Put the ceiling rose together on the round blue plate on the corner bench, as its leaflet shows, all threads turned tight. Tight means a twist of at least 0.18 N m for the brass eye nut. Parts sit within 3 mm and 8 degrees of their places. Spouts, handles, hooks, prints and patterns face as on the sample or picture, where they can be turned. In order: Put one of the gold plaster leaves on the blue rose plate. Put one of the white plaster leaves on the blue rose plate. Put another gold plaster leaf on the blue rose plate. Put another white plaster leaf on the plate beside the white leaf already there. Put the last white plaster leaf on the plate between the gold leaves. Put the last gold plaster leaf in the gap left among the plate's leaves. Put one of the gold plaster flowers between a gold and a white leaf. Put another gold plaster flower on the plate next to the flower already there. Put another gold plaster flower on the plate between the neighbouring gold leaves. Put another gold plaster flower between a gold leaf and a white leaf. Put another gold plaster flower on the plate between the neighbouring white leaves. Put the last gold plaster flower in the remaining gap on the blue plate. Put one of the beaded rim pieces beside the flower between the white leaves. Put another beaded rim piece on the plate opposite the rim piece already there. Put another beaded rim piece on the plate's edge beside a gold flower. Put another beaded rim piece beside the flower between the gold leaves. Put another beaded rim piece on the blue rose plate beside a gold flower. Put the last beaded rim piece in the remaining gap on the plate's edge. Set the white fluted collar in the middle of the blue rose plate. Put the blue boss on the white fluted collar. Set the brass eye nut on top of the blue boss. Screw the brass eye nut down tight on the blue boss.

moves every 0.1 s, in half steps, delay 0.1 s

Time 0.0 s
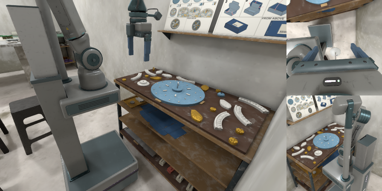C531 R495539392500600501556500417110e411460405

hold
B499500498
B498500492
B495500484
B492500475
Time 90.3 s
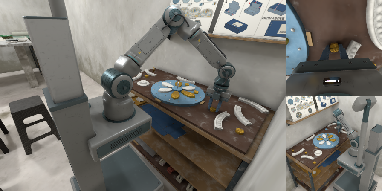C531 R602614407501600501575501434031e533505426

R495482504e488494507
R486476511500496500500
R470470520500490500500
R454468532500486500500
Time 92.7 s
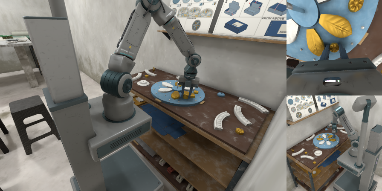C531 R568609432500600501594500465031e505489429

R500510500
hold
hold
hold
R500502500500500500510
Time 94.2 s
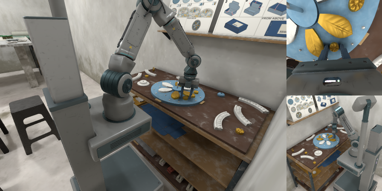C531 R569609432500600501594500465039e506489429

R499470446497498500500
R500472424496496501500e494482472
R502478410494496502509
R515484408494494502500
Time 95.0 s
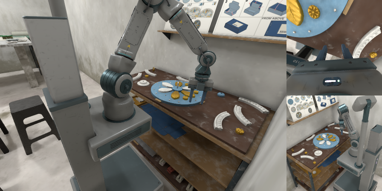C531 R575600401499600495596500471048e510485418

R581502428493494500500
R583504427493494500500
R584504429493494500500
R581506428493494500500
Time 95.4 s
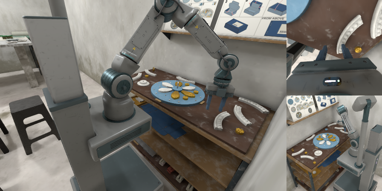C531 R592600385498599490597500475048e525493417

R577508429496496501500e565550476
R564510436496496501500
R552512446494496499500
R534512462
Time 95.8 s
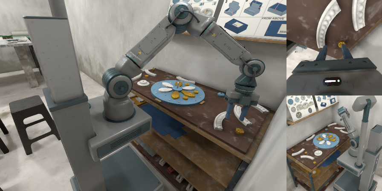C531 R609602370497599486598500478048e539504411

R519510475497498500500
R509504488
hold
R500500500
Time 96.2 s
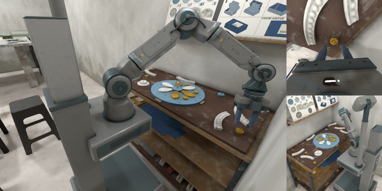C531 R614604364497599484598499480048e544508408

hold
hold
R500504500
R500512500
R500522500
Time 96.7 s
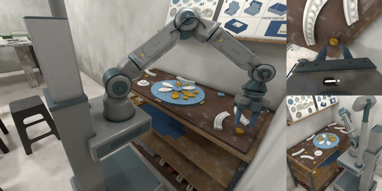C531 R614605364498599484598499480048e544508408

R500530500
R499532498502500499500
R499532498
R500524500
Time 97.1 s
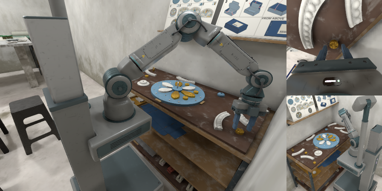C531 R614611364498599484598499480048e546511408

R501516502
R500506500
hold
R500500500500500500477
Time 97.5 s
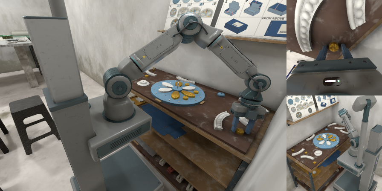C531 R614614364498599484598499480048e547512407

hold
hold
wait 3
R500496500500500500490
R498490501
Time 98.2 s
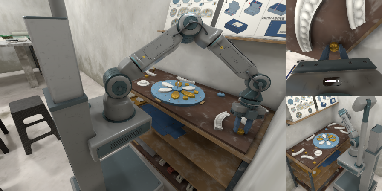C531 R614614364498599484598499480031e547512407

R490484507
R482480519e480482520
R465478537500498500500
R448482554
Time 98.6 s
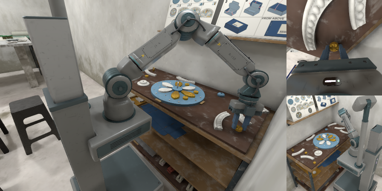C531 R611610366498599484598499480031e545510409

R435484567500498500500
R429488575500496500500
R424490578498496501500e433460544
R424490578500496503500e431464542
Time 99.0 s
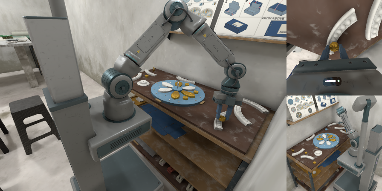C531 R597607381499599484598498483031e533500417

R425490580501496502500e430466533
R425490577501496502500e428466527
R424488578500496500500e427468523
R425488580500496500500e427470520
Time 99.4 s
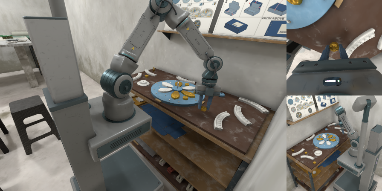C531 R580605398499599484599499486031e518492424

R424490578
R425490577501496502500
R425492577
R425494580500496500500
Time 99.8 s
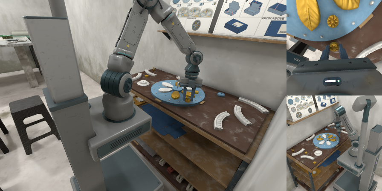C531 R564603416499599484599499489031e502486428

R425498580e437488510
R425500577501496502500e443492511
R430504570501496502500
R440508563
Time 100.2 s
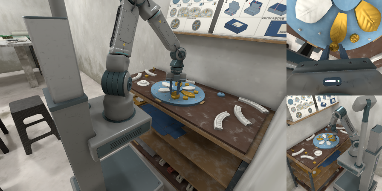C531 R547603432499599484600499491031e488483429

R457508546500498500500
R473506528
R487502512
hold
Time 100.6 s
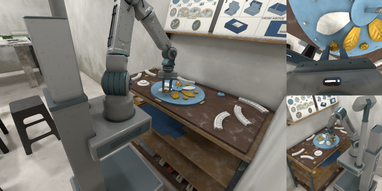C531 R539604441500599484600499492031e482483431

hold
hold
hold
R500504500
R500508500
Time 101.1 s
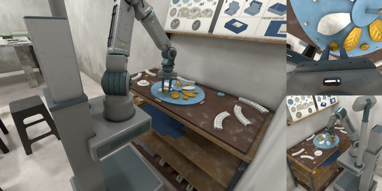C531 R538604441500599484600499492031e482483431

R502514499
R502518499
R502520499
R500520500
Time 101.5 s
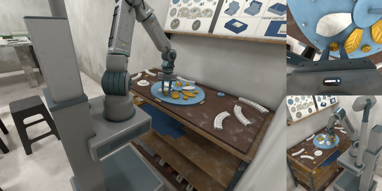C531 R539607441500599484600499492031e483484433

R500516500
R500510500501500502500
hold
hold
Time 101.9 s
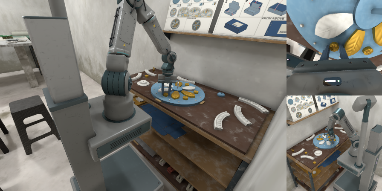C531 R539610441499599484600500492031e485485435

R500504500500500500510
R500504500500500500508
hold
hold
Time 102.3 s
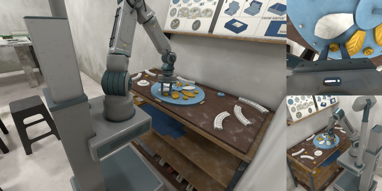C531 R539611441499599484600500492039e485486435

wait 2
R500496500
R500492500
R499484506
R498478511
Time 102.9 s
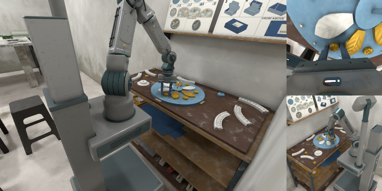C531 R539610441499599484600500492039e484485434

R501476527
R500478546503500500500e483502508
R499480571
R498482587503500500509
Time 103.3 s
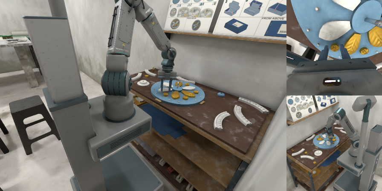C531 R538605447499599485600500492039e482484434

R498486600504500499500
R494488600504500499500
R480490593506498501500
R465492582506500501500e477514520
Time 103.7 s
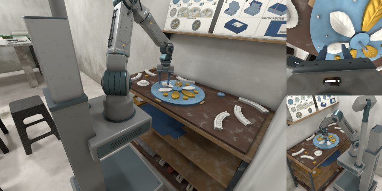C531 R537601468499599487600500492048e479488440

R442496566506500501500e464506509
R424498555504500499500
R413500544504500499500
R403502538506500501500
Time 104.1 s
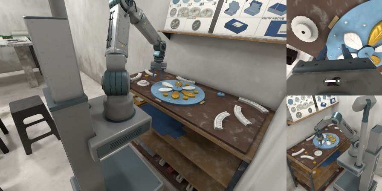C531 R526600483499600491600500493048e472490443

R401502538506500501500
R399500536506500501500e450496488
R399502536504500499500
R399502536504500499500
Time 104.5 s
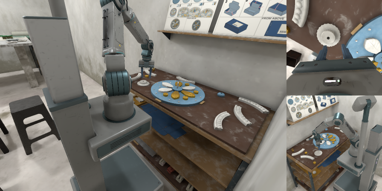C531 R504600491499600494600501493048e462488440

R402502537506500501500
R402502537
R403504538503498500500
R407508540506498501500e455516504
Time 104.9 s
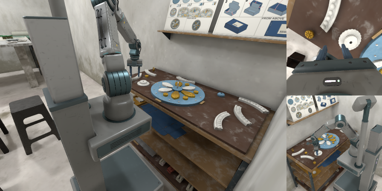C531 R482601499499600497600501492048e453489438

R423512538
R438512534503500500500
R459510526503500500500
R475508517
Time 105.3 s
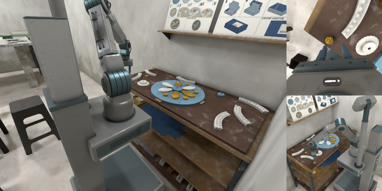C531 R465603507499600500600501493048e445493440

R489506508
hold
hold
R502498499
